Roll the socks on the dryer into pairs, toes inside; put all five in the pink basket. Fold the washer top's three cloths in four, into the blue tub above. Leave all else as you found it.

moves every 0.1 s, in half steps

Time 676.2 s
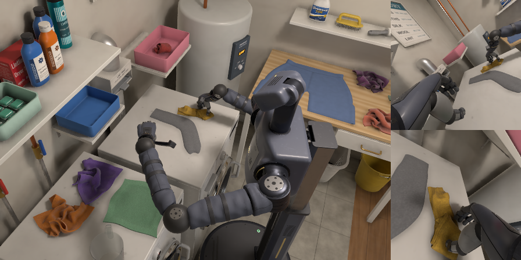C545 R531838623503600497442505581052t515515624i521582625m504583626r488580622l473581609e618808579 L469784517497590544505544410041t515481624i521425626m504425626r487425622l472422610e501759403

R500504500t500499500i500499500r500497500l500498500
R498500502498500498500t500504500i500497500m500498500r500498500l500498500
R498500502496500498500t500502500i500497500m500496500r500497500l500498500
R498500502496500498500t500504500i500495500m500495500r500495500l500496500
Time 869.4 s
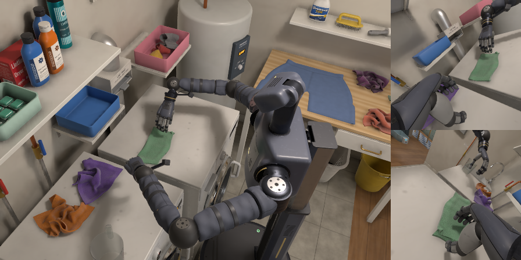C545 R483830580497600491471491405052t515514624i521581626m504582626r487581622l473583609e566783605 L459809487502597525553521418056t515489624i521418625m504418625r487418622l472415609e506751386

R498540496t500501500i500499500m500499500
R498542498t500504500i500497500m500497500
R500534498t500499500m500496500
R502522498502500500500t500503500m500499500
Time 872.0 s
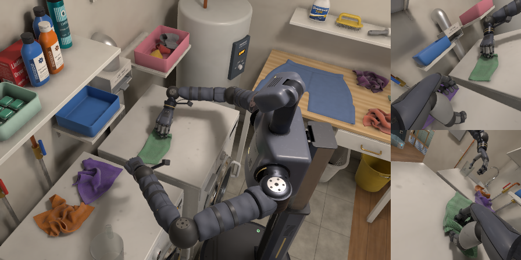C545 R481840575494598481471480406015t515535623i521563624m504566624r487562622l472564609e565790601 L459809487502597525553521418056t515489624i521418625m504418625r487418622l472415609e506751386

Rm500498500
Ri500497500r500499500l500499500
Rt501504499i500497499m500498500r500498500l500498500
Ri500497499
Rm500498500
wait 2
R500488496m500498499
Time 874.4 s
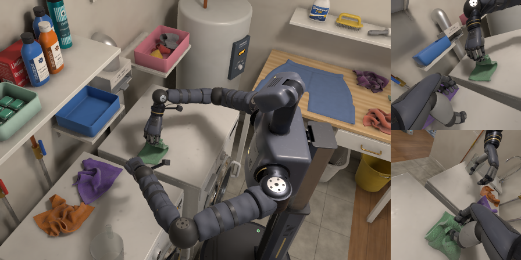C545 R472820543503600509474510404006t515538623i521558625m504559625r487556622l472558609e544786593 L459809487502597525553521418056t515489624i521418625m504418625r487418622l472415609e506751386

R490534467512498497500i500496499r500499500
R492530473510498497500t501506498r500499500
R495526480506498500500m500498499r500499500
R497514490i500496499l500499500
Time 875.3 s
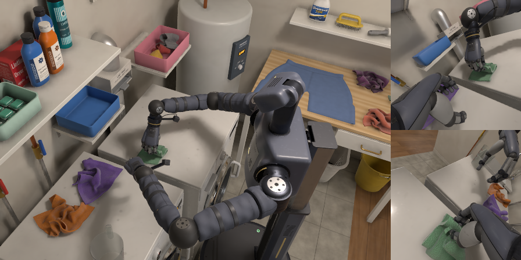C545 R470828537504599517476517405005t516538623i521558625m504559624r487555622l472556609e540789587 L459809487502597525553521418056t515489624i521418625m504418625r487418622l472415609e506751386

hold
R497510490502500500500
R495522482504500500500e489502489
R494526478504500498500
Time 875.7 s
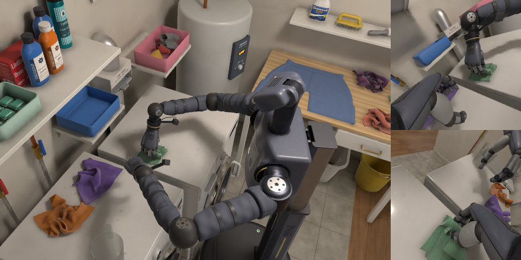C545 R469831535505598519476519405005t516538623i521558625m504559624r487555622l472556609e539789586 L459809487502597525553521418056t515489624i521418625m504418625r487418622l472415609e506751386

R495524482504500498500
R497514488
hold
hold
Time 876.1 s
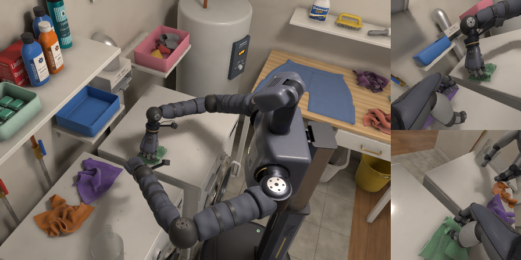C545 R469833533505598520476520405005t516538623i521558625m504559624r487555622l472556609e537790584 L459809487502597525553521418056t515489624i521418625m504418625r487418622l472415609e506751386

R500500498m500499500
R499502492t500503499i500498499m500501500r500502500l500502500
R497502490t500494501i500505500m500505501r500509500l500508500
R497500490t499493501
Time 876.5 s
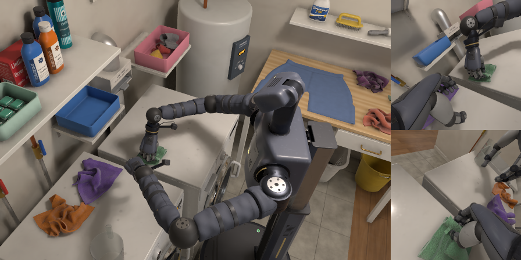C545 R468834531505598520476520405010t515535623i521560625m504562625r487560622l472561609e537790583 L459809487502597525553521418056t515489624i521418625m504418625r487418622l472415609e506751386

R497498488496500502500t499484501i500513500m500511500r500514500l499514500
R497498486494500502500t500493501i500505501m500503500r500505500l501506500
R497498484494500502500t500489500i500510500m500509500r500510500l501511500
R497496482494500500500t500497500i500502500m500503500r500503500l501504500
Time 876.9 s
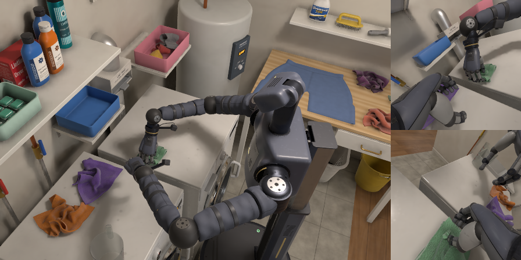C545 R468833528504599516476516404032t515523624i521571625m504570625r487571622l473573609e537791582 L459809487502597525553521418056t515489624i521418625m504418625r487418622l472415609e506751386

R497492482492500501500t500493500i500507500m500507500r500507500l500507500
R495488486492500503500t500498500i500502500m500503500r500502500l500502500
R497482492490504503500t500496500i500504500m500504500r500504500l500504500
R500476496488508503500
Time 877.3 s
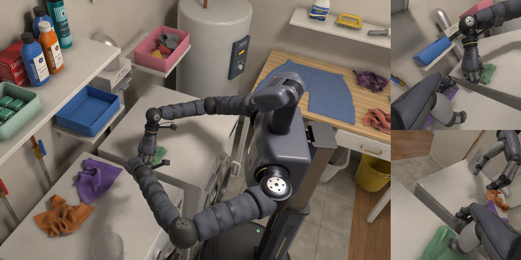C545 R467830525503600509473509404041t515519624i521575625m504575625r487575622l473577609e537792582 L459809487502597525553521418056t515489624i521418625m504418625r487418622l472415609e506751386

R502470500488514505500m500502500
R502466504488520505500
R501466508488526505500
R503470514490528505500
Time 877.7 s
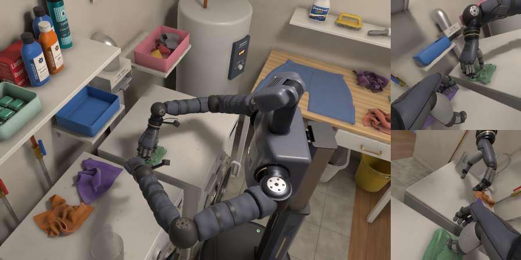C545 R467823526500600500458500409043t515518624i521576625m504576625r487577622l473578609e541792586 L459809487502597525553521418056t515489624i521418625m504418625r487418622l472415609e506751386

R504474522490528505500
R502478528490530505500
R503482534492532505500
R503484538494532504500
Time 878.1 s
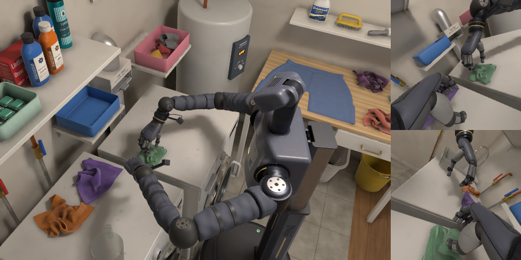C545 R467818532495600494438492422043t515518624i521576625m504576625r487577622l473578609e549792592 L459809487502597525553521418056t515489624i521418625m504418625r487418622l472415609e506751386

R503486542494532504500
R503486542494530506500
R505488536496524504500
R504492526496518502500
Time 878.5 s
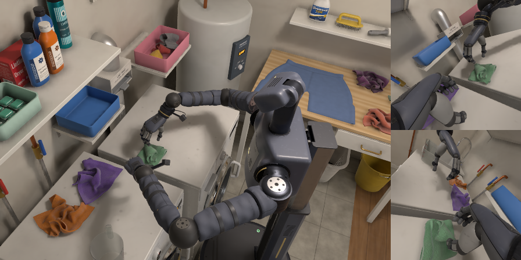C545 R468815541490599492423487437043t515518624i521576625m504576625r487577622l473578609e557791597 L459809487502597525553521418056t515489624i521418625m504418625r487418622l472415609e506751386

R501496514498510502500
hold
hold
hold
R506520500499506512500t500504500i500499500m500499500r500499500l500499500
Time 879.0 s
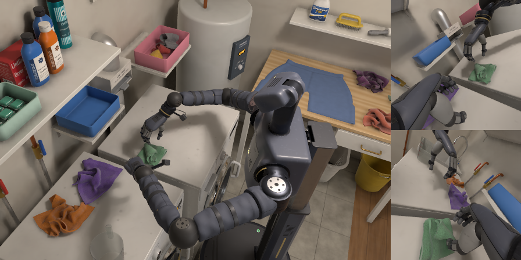C545 R468815542489599492422486439043t515518624i521576625m504576625r487577622l473578609e558790598 L459809487502597525553521418056t515489624i521418625m504418625r487418622l472415609e506751386

R510538501498512526500t501508499i500497499m500498499r500497500l500497500
R514546503498514530500t500502500i500499500m500499500
R514548501498512528500t500504500i500497500m500498500
R510546499497508520500t500499500i500501500m500501500
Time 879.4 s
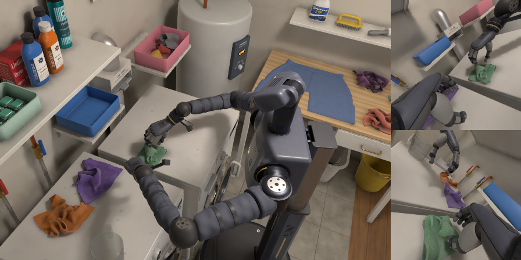C545 R470824542468594492421469447037t515522624i521574625m504575625r487574622l472576609e572796599 L459809487502597525553521418056t515489624i521418625m504418625r487418622l472415609e506751386

R506540500499506512500t500505499i500498500m500499500
R502530500t500498500i500499500m500498500
R502524500t500499500i500497500m500496500r500498500l500498500
R500516500t500501500i500499500m501500500r500496500l500496500
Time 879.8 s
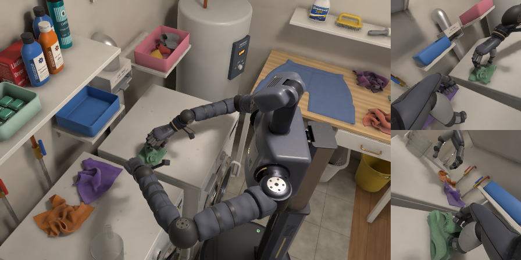C545 R470831542463593492421464450034t515523624i521572625m504573625r487573622l472575609e576799597 L459809487502597525553521418056t515489624i521418625m504418625r487418622l472415609e506751386

R500510498t500507499i500498500m500500499r500496500l500496500
R498504498500500502500t501508499i500497500r500497500l500497500
Rm500499500
R498500500t500504500m500498501r500498500l500498500
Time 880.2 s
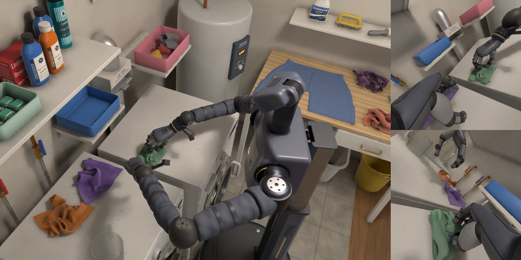C545 R470833542462592492422464450026t516530623i521569625m504573624r487569622l472571609e576800597 L459809487502597525553521418056t515489624i521418625m504418625r487418622l472415609e506751386

R498500498t500503500i500498500r500498500l500498500
R498500498t500503500i500498500m500497500r500497500l500497500
R498502498t500503499i500497499m500497499r500497500l500497500
R498502498t500503499i500497499r500497500l500497500
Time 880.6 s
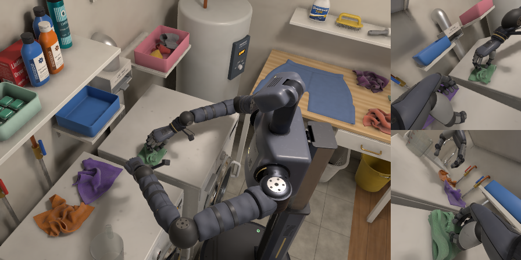C545 R469833541462592492422464450019t516534623i521567625m504569625r487566622l472568609e576800596 L459809487502597525553521418056t515489624i521418625m504418625r487418622l472415609e506751386

R498500498t499500500i500499500m500499500
R498500498498500502500t499496502i500500501m500499501r500496500l500497500
Rt499497502i500492501m500490501r500494500l500495500
Rt500500502m500489501l500495500
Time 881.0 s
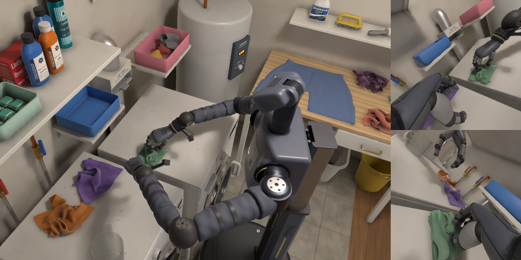C545 R469833541461592492422463450019t515532624i521564625m504566625r487561622l472564609e576801596 L459809487502597525553521418056t515489624i521418625m504418625r487418622l472415609e506751386

Rt500503501i500495500m500495500l500496500
Rt500505500i500494500m500494500r500494500l500494500
R500500500t500506500i500495500m500494500
Rt500506500i500494500r500494500l500494500
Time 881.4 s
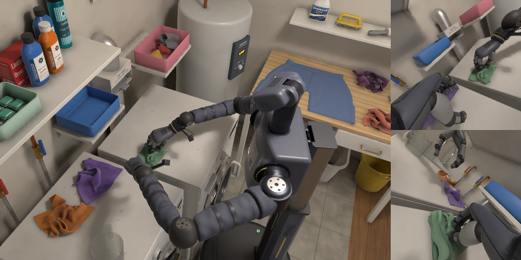C545 R469833541461592491422463450005t515536625i521556626m504556626r487555622l472557609e576801596 L459809487502597525553521418056t515489624i521418625m504418625r487418622l472415609e506751386

Rt500506499i500493499m500494499r500494500l501494500
Rt500507500i500493499m500494500r500494500l501494500
Rt500506500i500493499m500495500r500495499l501495500
Rt500505500m500495500
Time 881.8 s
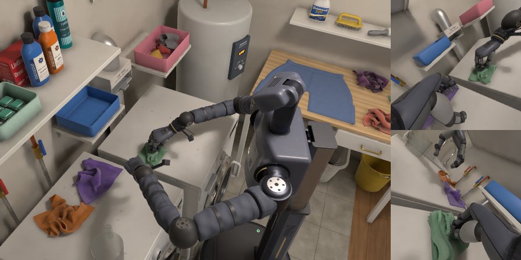C545 R469833541461592491422463450000t515541626i521551626m504550626r487548622l473551610e576801596 L459809487502597525553521418056t515489624i521418625m504418625r487418622l472415609e506751386

Rt501504498i500496499m500498499
Rt501510496i499493497m500496498
Rt501513496i499491497m500495498
hold
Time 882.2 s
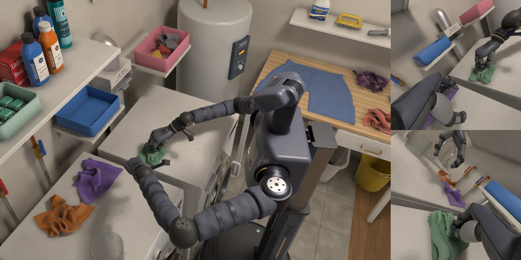C545 R469833541461592492422463450000t514542625i522550625m504548626r487547621l473549610e576801596 L459809487502597525553521418056t515489624i521418625m504418625r487418622l472415609e506751386

hold
hold
hold
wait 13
R500486500506500494500t502511497i498493498m501497498r500501500l499501500
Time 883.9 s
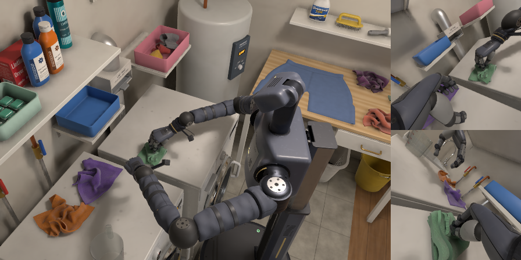C545 R469833541462592492422464450000t514543625i522550626m503548626r487547621l473549609e576801596 L459809487502597525553521418056t515489624i521418625m504418625r487418622l472415609e506751386

R500474500509500487500t502507497i499496498m501499498r500502500l499502500
R498478498t501495499i500507501m500510501r500511501l499508500
R498492498500500498500t501498499i500504500m500502499r500503500l500504500
R498502498498500502500t501493499i500508500m500507499r501509500l500507500
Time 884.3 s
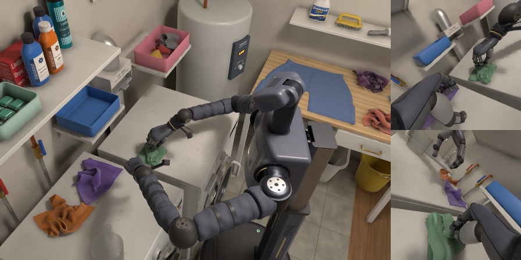C545 R469829541466594495420469449000t514539625i521550626m504553626r487553622l472555609e572799596 L459809487502597525553521418056t515489624i521418625m504418625r487418622l472415609e506751386

R498508498t501499500i500507501m500501499r500501500l501503500
R498516498498500504500t501492500i500511500m500511500r500509500l500509500
R498522498496500506500t500498500i500504499m500504500r500503500l500504500
R496516496493500511500t500490500i500510499m500511500r500509500l500507500
